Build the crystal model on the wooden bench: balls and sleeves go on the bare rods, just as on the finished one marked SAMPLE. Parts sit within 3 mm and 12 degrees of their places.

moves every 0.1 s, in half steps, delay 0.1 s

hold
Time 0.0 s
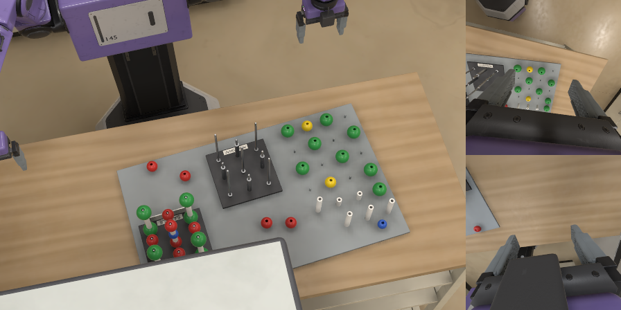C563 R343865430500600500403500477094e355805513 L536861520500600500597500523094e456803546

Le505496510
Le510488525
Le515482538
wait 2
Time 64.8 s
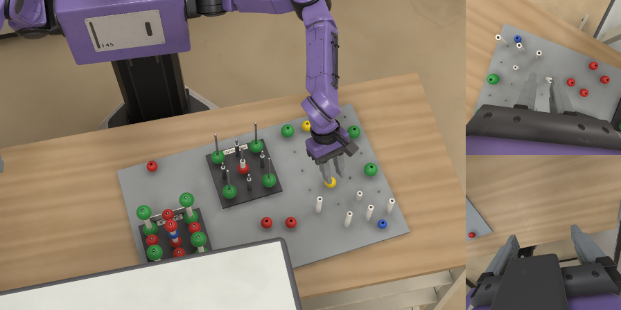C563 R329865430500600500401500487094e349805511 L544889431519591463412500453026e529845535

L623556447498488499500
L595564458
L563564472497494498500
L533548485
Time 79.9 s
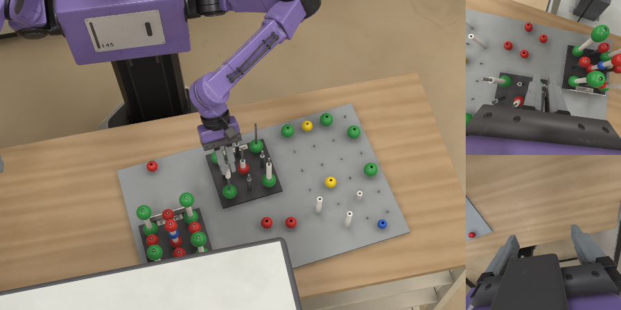C563 R329865430500600500401500487094e349805511 L476889438516584448404500471013e522835529

L499586502
L499566502
L499540502
hold
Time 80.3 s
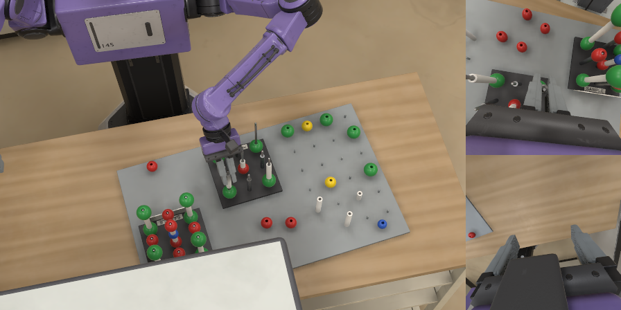C563 R330865430500600500401500487094e349805511 L477903438516584448404500470013e523840527

hold
hold
hold
L500500500500500500510
hold
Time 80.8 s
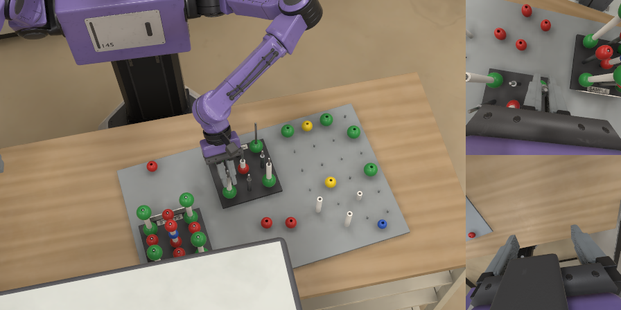C563 R329865430500600500401500487094e349805511 L476906438516584448404500471013e523840526

hold
L500500500
L500484500
L500456500
L503418500
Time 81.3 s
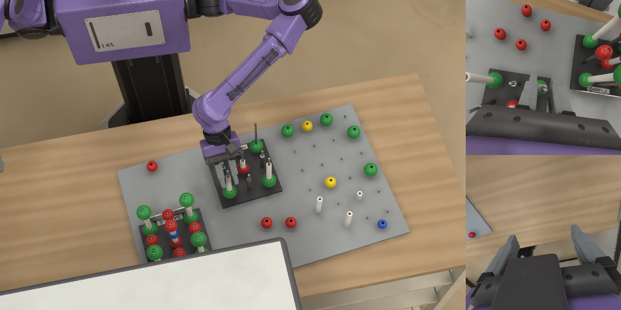C563 R329865430500600500401500487094e349805511 L476906438516584448404500471023e523840526

L511388498
L538392493497498500500
L579422483497494500500
L618462475496490499500
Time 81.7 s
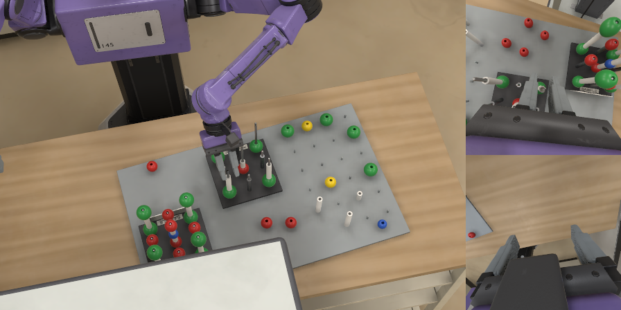C563 R329865430500600500401500487094e349805511 L478891437516584448404500471023e523836530

L641490470494488498500
L650506468494488498513
L652512468492488497500
L651518469494488495500
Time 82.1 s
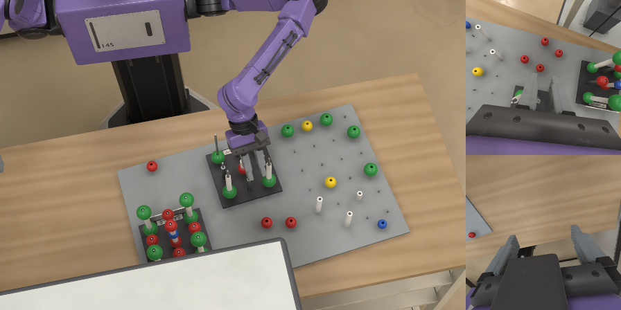C563 R330865430500600500401500487094e349805511 L497887433519582446406499466034e527840536

L651522469494490495500
L650526468494490495500
L650530468495488496500
L650534468492488497500
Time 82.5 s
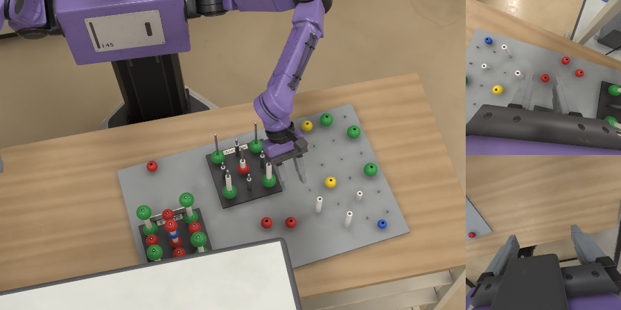C563 R329865430500600500401500487094e349805511 L520890428523580445408500460036e531845539

L647538469492488497500
L646544470492488497500
L644548469494490495500
L641556470494490495500
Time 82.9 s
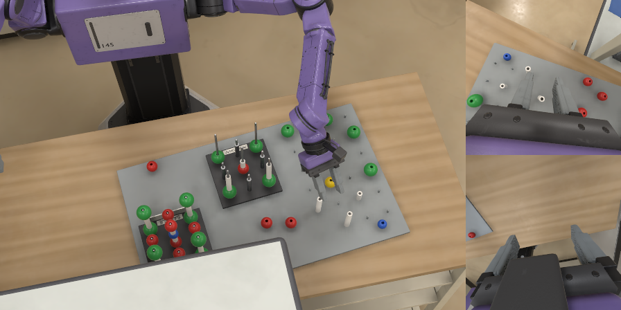C563 R329865430500600500401500487094e349805511 L543896423528578444411499455036e532849537

L636566470494490495500
L627578472494490495500
L613592474495490496500
L590600479495492496500
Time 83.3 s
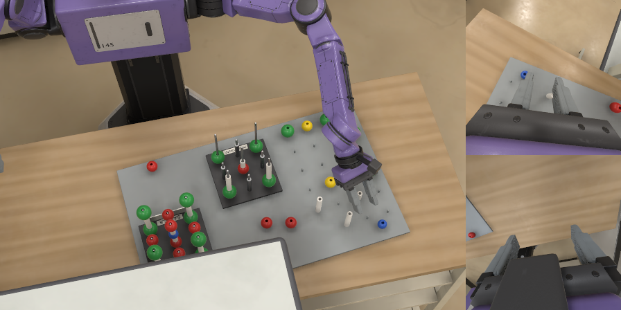C563 R329865430500600500401500487094e349805511 L565905418532576444413500450036e530854531

L559598487
L530578492
L512548497
hold
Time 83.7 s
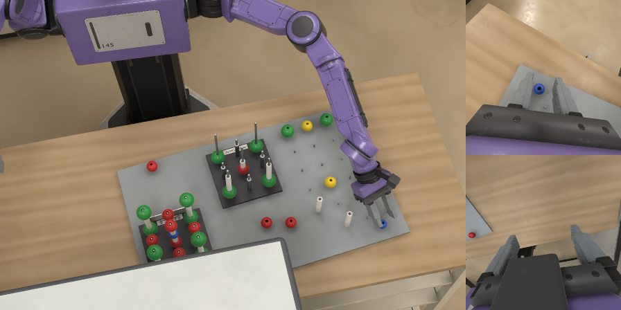C563 R330865430500600500401500487094e349805511 L577920416535575444415500447036e527862523

hold
L498502499
hold
hold
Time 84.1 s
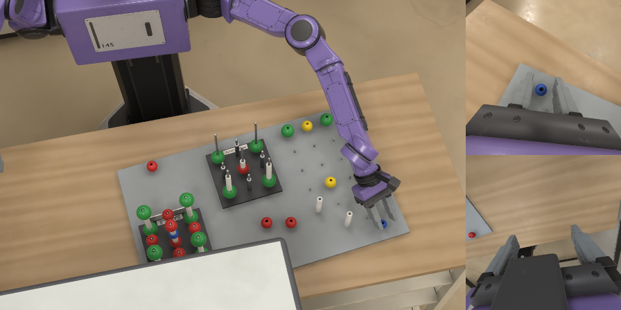C563 R329865430500600500401500487094e349805511 L577923415535574443415500447036e527864523

L498516499
L500530500
L500538500
L500534500
L500524500
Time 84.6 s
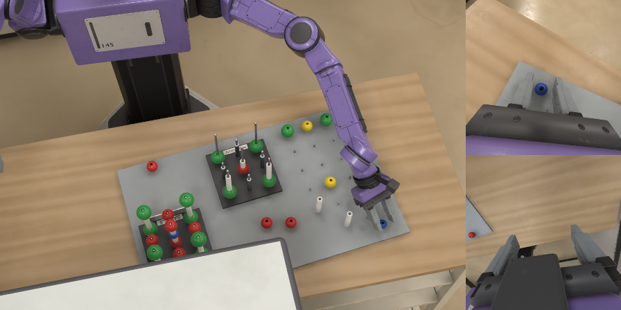C563 R329865430500600500401500487094e349805511 L577926415535574443415500447036e527865522

hold
hold
hold
hold
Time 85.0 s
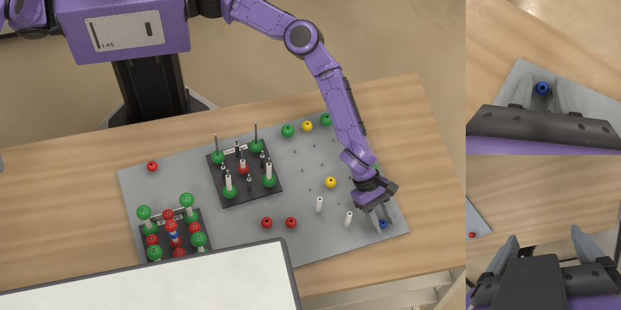C563 R329865430500600500401500487094e349805511 L577929415535574443415500447036e526867521

L500500500500500500479
hold
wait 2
L499484502
L499458502
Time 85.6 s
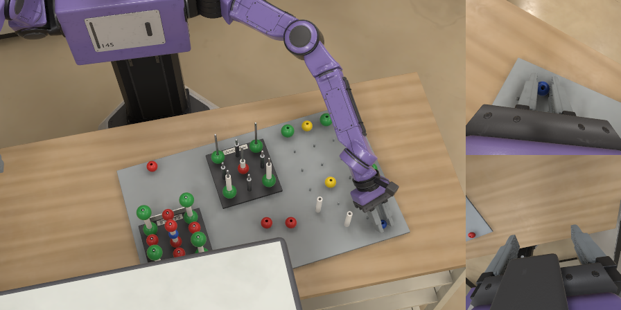C563 R329865430500600500401500487094e349805511 L577929415535574443415500447023e526867521

L492426504
L481398509
L461384516500504500500
L441382526
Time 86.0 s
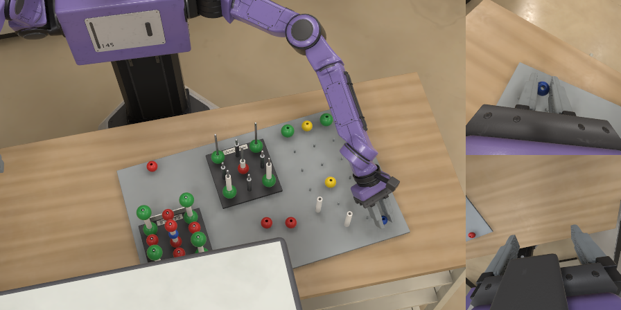C563 R330865430500600500401500487094e349805511 L576921416535574443415500447023e528862524

L420390535500508500500
L403402541500508500500
L393416545502510501500
L385428549502510501500
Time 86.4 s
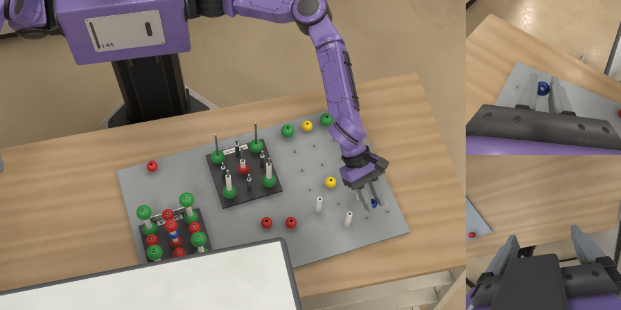C563 R329865430500600500401500487094e349805511 L566903420534574442413500450023e532854534

L381438551502510501500
L377446553502510501500
L374452554502510501500
L371458554502510501500
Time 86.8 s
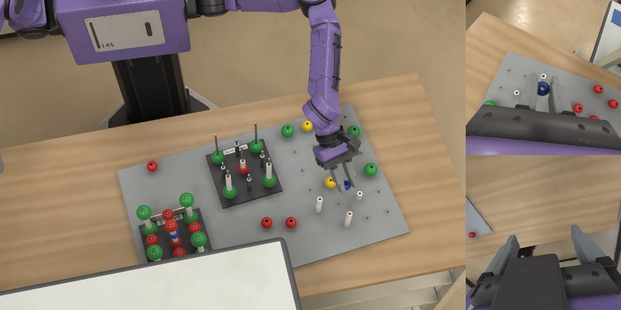C563 R329865430500600500401500487094e349805511 L548893428531574440411500454023e535851545

L370464556500510500500
L369470558500510500500
L367476556500512500500
L367480556502512501500e502500511
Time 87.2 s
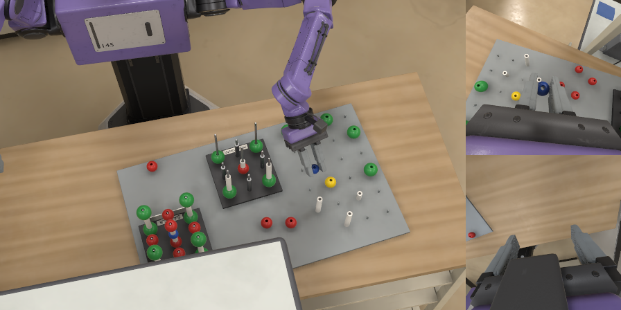C563 R329865430500600500401500487094e349805511 L528886436528574438409500459023e536852551

L366486558502512501500e499496504
L366490558502510501500e498490499
L366498558502510501500
L367506556502512501500
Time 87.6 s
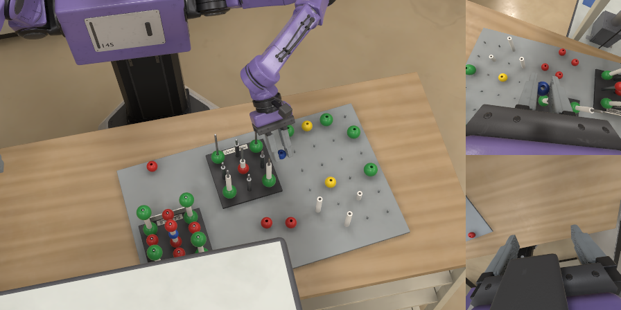C563 R329865430500600500401500487094e349805511 L508884445524574437406500465023e536851553

L383520551
L409534540502508501500
L441536526502506501500
L469528515
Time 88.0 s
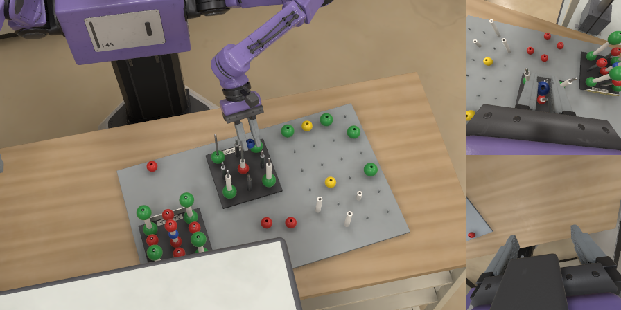C563 R329865430500600500401500487094e349805511 L489885453521574436405500469023e535848550

hold
L496506502
hold
hold
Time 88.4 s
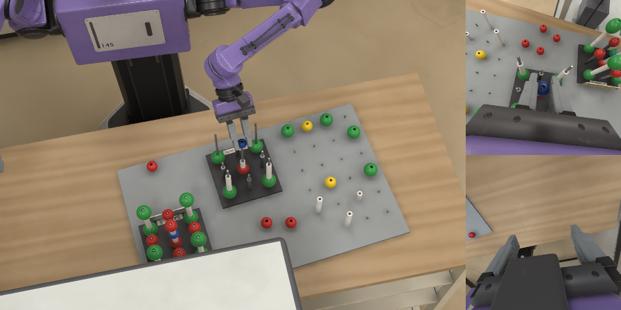C563 R330865430500600500401500487094e349805511 L486889455519574436404500471023e535848549

hold
L500502500
L498506499
L498514499
L498524499
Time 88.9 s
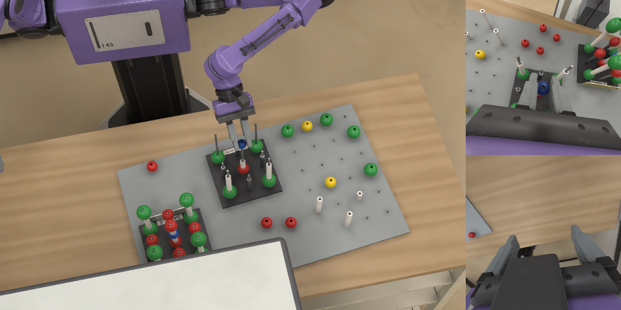C563 R329865430500600500401500487094e349805511 L486889455519574436404500471023e535848549

L500540500
L500554500
L500574500
L500586500
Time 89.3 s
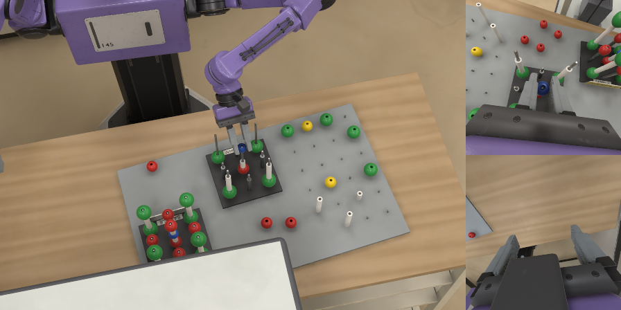C563 R329865430500600500401500487094e349805511 L486896455519574436404500471023e535849548

L499582502
L499568502
L499542502
hold
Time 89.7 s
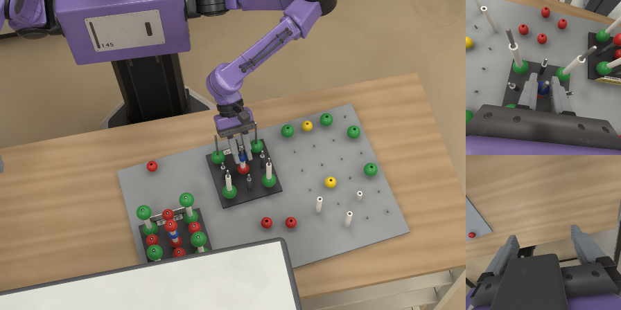C563 R329865430500600500401500487094e349805511 L486908455519574436404500471023e535852546

hold
hold
hold
L500500500500500500511
hold
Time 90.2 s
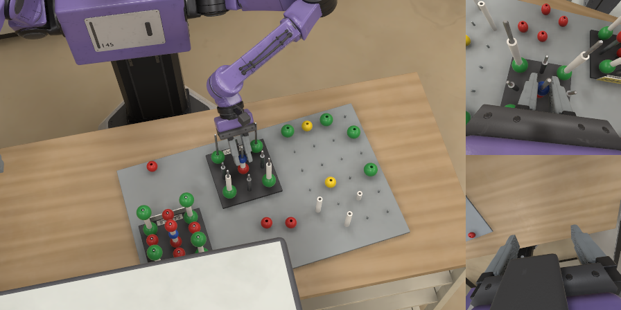C563 R329865430500600500401500487094e349805511 L486909455519574436404500471023e535852546

hold
hold
L500496500
L500472500
L500440500
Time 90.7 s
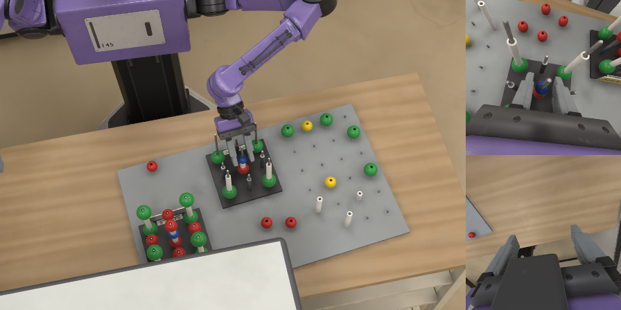C563 R329865430500600500401500487094e349805511 L486909455519574436404500471034e535852546

L503402500
L508382499
L541392491504500501500
L580416482509500501500
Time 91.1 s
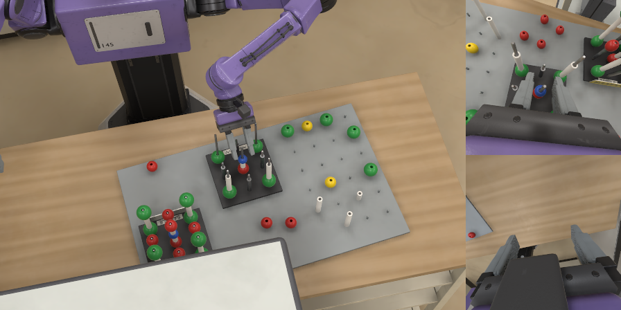C563 R329865430500600500401500487094e349805511 L486898455519574436404500471034e535850548

L617450472512500504500
L637476469514500505491
L642494468515500506500
L642506468516500505500
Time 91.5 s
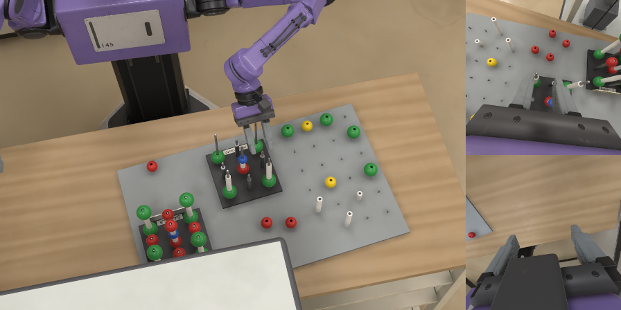C563 R329865430500600500401500487094e349805511 L500887451518578440404500471029e537852554

L642512468515498503500
L644520466515498503500
L642528468515498503500
L641536467515500503500
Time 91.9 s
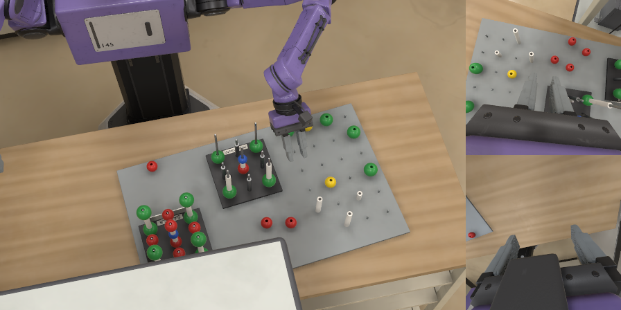C563 R329865430500600500401500487094e349805511 L522888446516583447404500471025e537854555

L637544469515500503500
L634554469513500502500
L627566472512500504500
L616582473510500503500
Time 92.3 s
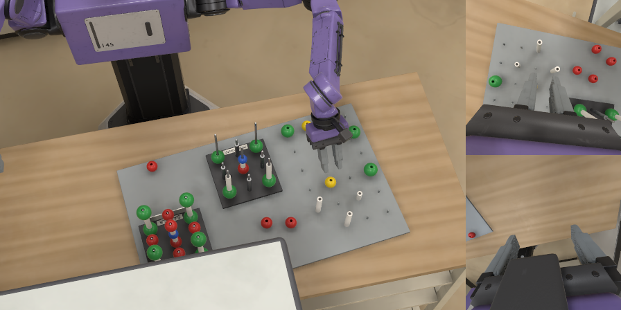C563 R329865430500600500401500487094e349805511 L544895441513588454404500471025e536852550

L594602477509500501500
L569616484
L540612490
L520596497
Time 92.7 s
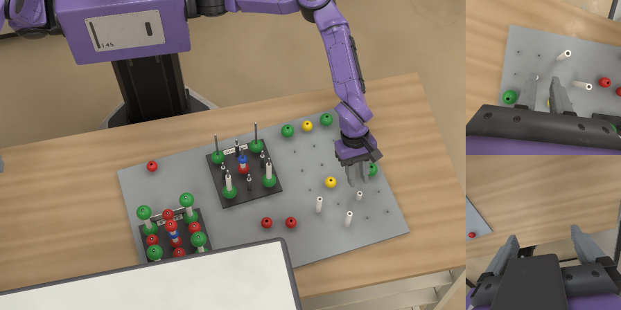C563 R330865430500600500401500487094e349805511 L560909437512590459404499471025e534853541

L506564499
hold
hold
hold
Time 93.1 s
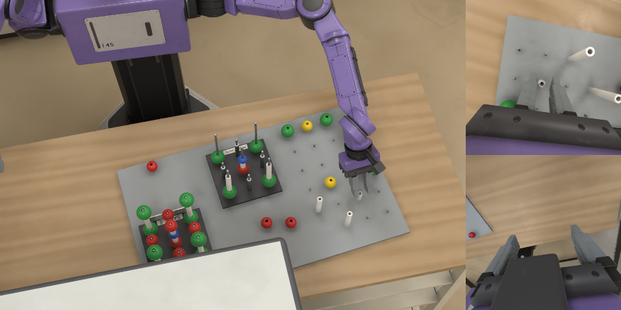C563 R330865430500600500401500487094e349805511 L563921436512590459404500471025e534857539

hold
hold
L500520500
L500540500
L500552500
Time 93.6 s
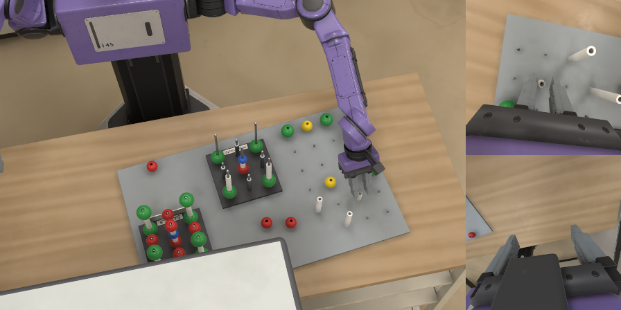C563 R329865430500600500401500487094e349805511 L562922436512590459404500471025e534857539

L500548500
L500530500
hold
hold
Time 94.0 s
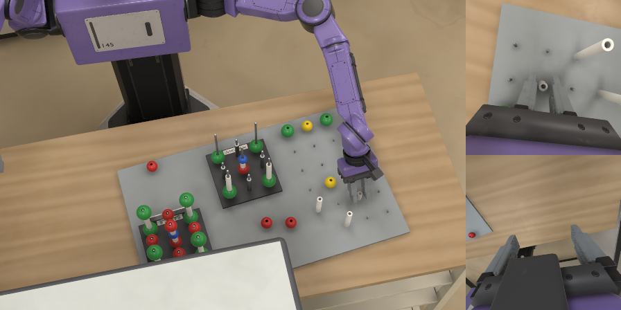C563 R330865430500600500401500487094e349805511 L563929436512590459404500471025e534859537

hold
L500502500502500501482
hold
hold
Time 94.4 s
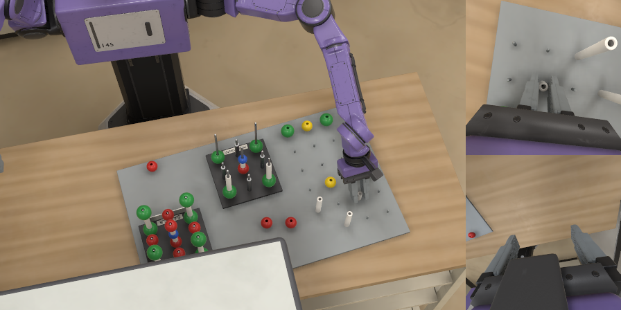C563 R329865430500600500401500487094e349805511 L563930436512591459404500471013e534859537

hold
L500496500
L499472502
L496444502
L485410504
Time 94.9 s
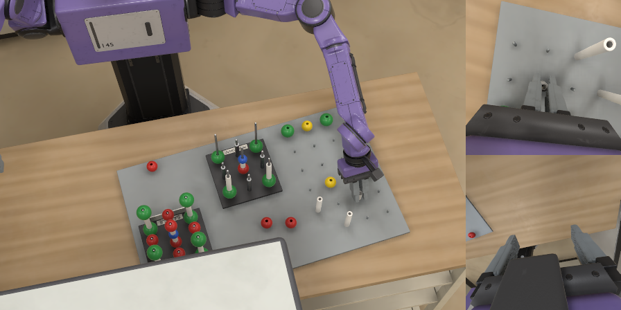C563 R330865430500600500401500487094e349805511 L563928436512591460404500471013e534859537

L467390508
L443384513
L421390519
L402402525
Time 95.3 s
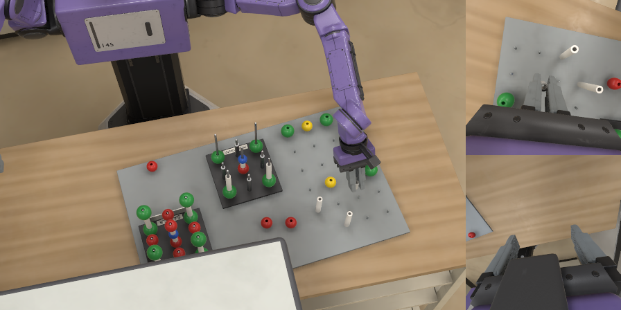C563 R329865430500600500401500487094e349805511 L557912438512590459404500471013e535855541

L389414530
L380426531
L374436534
L369444533
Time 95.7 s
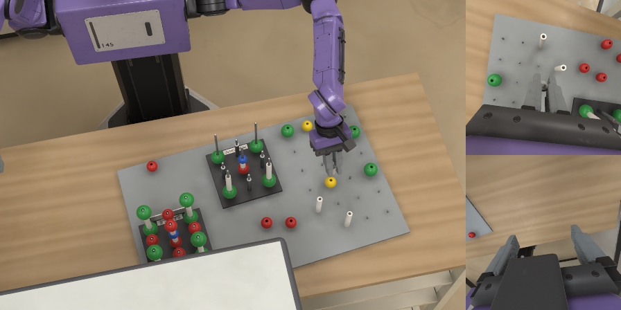C563 R329865430500600500401500487094e349805511 L541899442512590459404500471013e536852548

L366452534e499488509
L364458534e496484502
L362464536e494482495
L360470536500500500500
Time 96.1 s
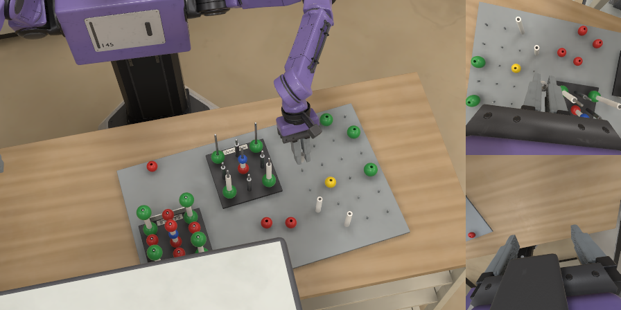C563 R329865430500600500401500487094e349805511 L520891447512590459404500471013e536850550

L360476536
L360482536
L364490534
L384506529
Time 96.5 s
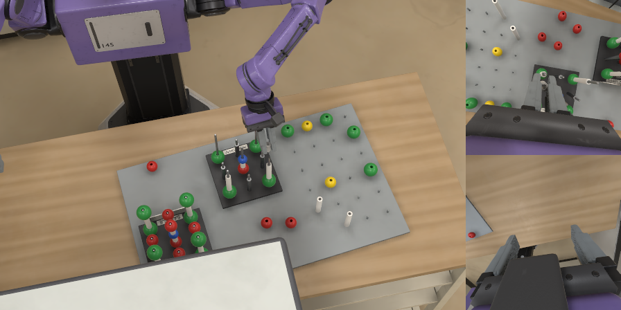C563 R329865430500600500401500487094e349805511 L499887453513590459404500471013e534846548

L413518523
L448520514
hold
hold
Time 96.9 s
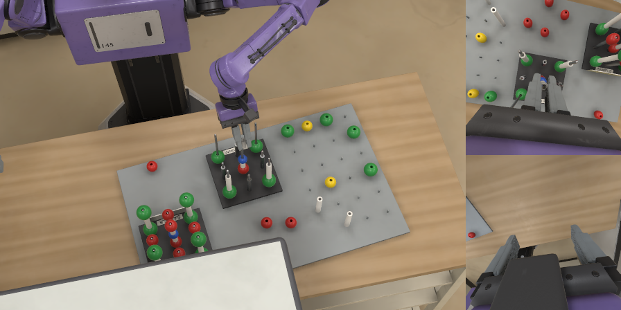C563 R329865430500600500401500487094e349805511 L486889456513590459404500471013e531841544

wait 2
L499502502
L499506502
L499516502
L500524500
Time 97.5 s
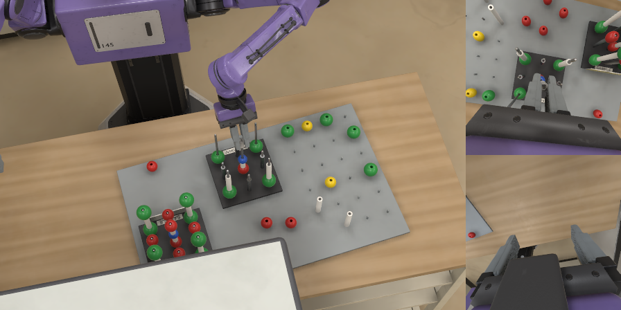C563 R329865430500600500401500487094e349805511 L485890456512591459404500471013e531841544

L500534500
L500544500
L499554502
L499560502
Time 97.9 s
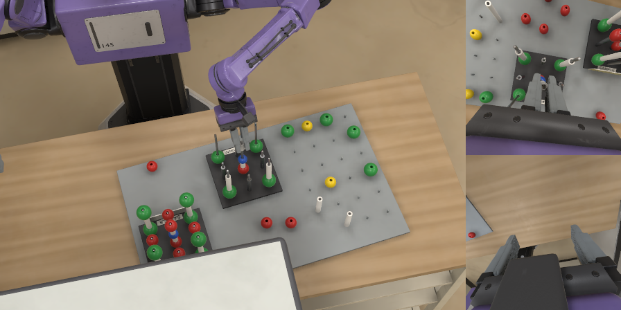C563 R329865430500600500401500487094e349805511 L485894456513590459404500471013e532843543

L499556502
L499546502
L499530502
hold
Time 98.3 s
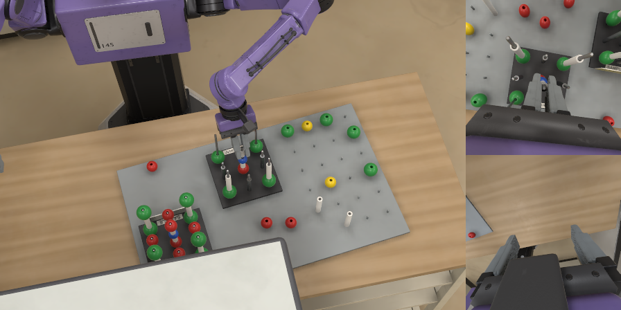C563 R329865430500600500401500487094e349805511 L485903456512591459404500471013e532845542

hold
hold
hold
L499500502500500500510
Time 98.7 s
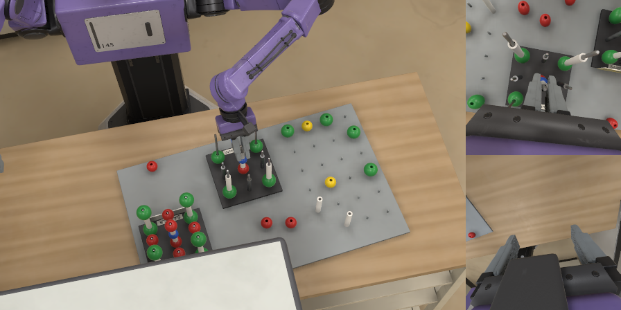C563 R329865430500600500401500487094e349805511 L485905456512590459404500471013e532846542

hold
hold
hold
L500484500
L500458500
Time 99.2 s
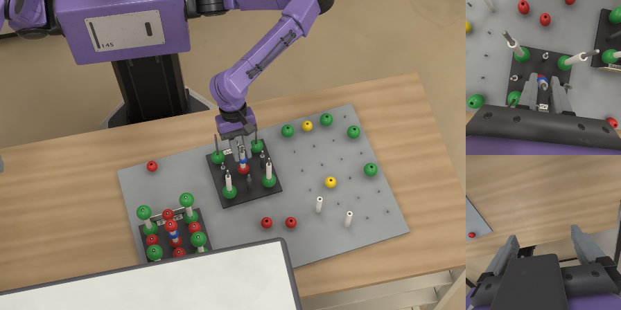C563 R329865430500600500401500487094e349805511 L485905457512590459404500471023e532846542

L504434488502500501500
L512422467504500501500
L526438437508500503519
L537470406512500504500
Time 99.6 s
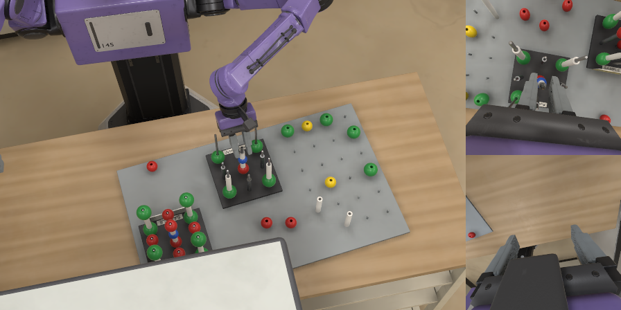C563 R329865430500600500401500487094e349805511 L486897455512591460404500471023e532843542

L547508385514500505500
L550538378514500505500
L549560379512500504500
L545578387510500503500
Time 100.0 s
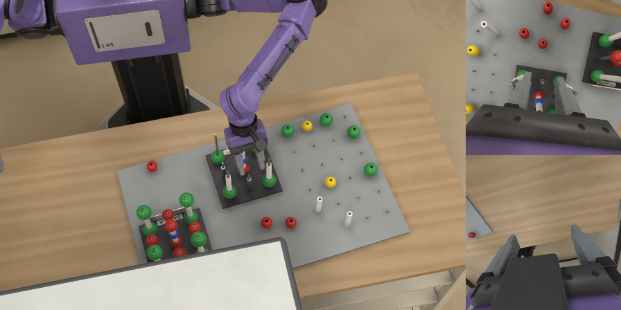C563 R329865430500600500401500487094e349805511 L492895440510594467404500471042e526839532

L539594402509500501500
L533610418506500502500
L524614441504500501500
L516604465502500501500
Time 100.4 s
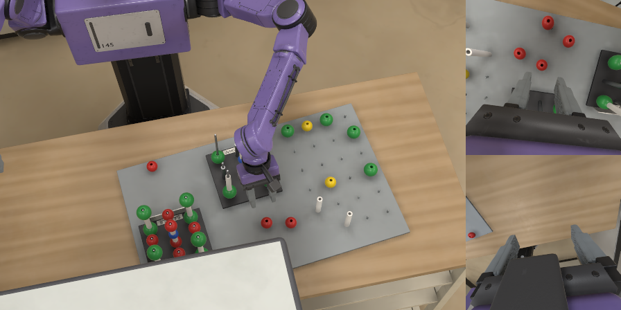C563 R329865430500600500401500487094e349805511 L498908423508596473404500471042e518844518

L507580483
L505548494
hold
hold
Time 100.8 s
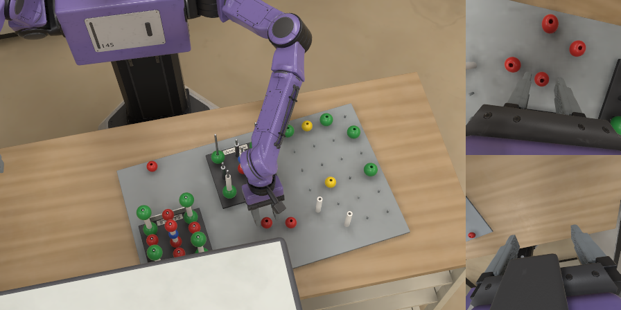C563 R329865430500600500401500487094e349805511 L500922419508596474404500471042e516851513

hold
hold
L500520503
L500538503
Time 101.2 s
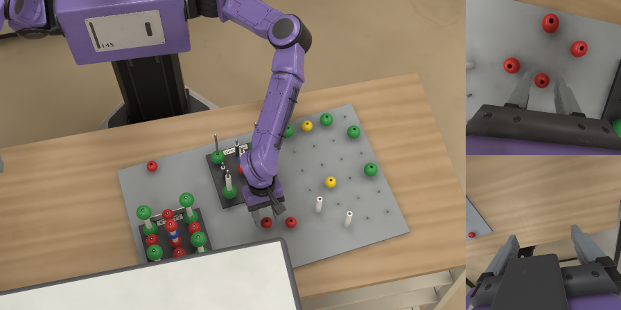C563 R329865430500600500401500487094e349805511 L500923419508596473404500471042e516851512

L500550503
L499544502
L499530502
hold
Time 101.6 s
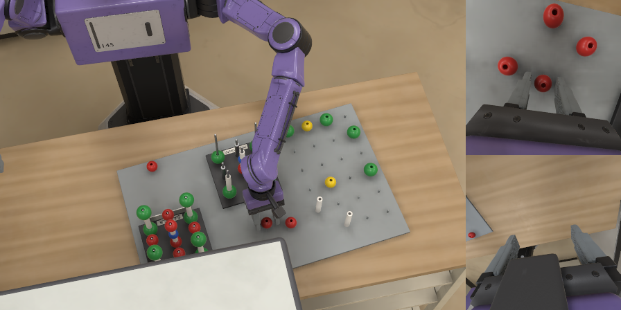C563 R329865430500600500401500487094e349805511 L500929419508596473404500471042e516854512

hold
L500502500
L500500500500500500479
hold
